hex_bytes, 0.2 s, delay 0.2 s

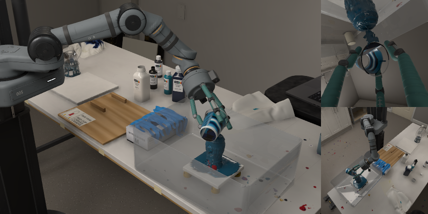R 183 674 1109, 33 47 -82, 82 28 50, 76. Base. Camera 904, 0 48 88, 100 0 0

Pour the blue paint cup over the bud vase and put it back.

7F18077F782F7E27BE6B7800800800
